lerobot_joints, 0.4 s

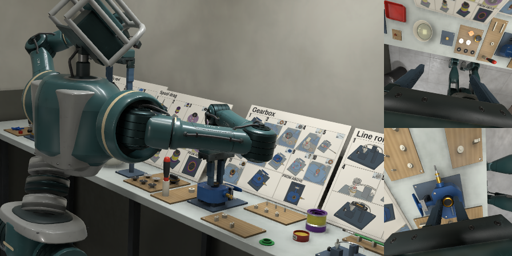R joints 82 36 -83 108 -95 94 -20, 426 -122 881, 0 0 -100, -100 -2 0, 27. L joints 144 62 -107 113 -54 109 -126, 330 276 1131, 0 0 -100, 0 -100 0, 110. Torso joints 328. Base. Camera -811 -1435 1416, 64 74 -20, 76 -64 5
{"right_j1.pos": 82.2, "right_j2.pos": 36.4, "right_j3.pos": -83.1, "right_j4.pos": 107.8, "right_j5.pos": -95.4, "right_j6.pos": 94.2, "right_j7.pos": -20.1, "right_grip.pos": 25, "left_j1.pos": 143.8, "left_j2.pos": 61.6, "left_j3.pos": -106.5, "left_j4.pos": 113.1, "left_j5.pos": -54.2, "left_j6.pos": 108.7, "left_j7.pos": -126.2, "left_grip.pos": 100, "t1.pos": 327.8, "forward.pos": 0.0, "left.pos": 0.0, "turn_left.pos": 0.0}

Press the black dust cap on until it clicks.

{"right_j1.pos": 81.4, "right_j2.pos": 36.4, "right_j3.pos": -83.7, "right_j4.pos": 107.5, "right_j5.pos": -96.2, "right_j6.pos": 93.4, "right_j7.pos": -20.4, "right_grip.pos": 16, "left_j1.pos": 143.6, "left_j2.pos": 61.4, "left_j3.pos": -106.6, "left_j4.pos": 112.8, "left_j5.pos": -54.3, "left_j6.pos": 108.6, "left_j7.pos": -126.3, "left_grip.pos": 100, "t1.pos": 327.5, "forward.pos": 0.0, "left.pos": 0.0, "turn_left.pos": 0.0}
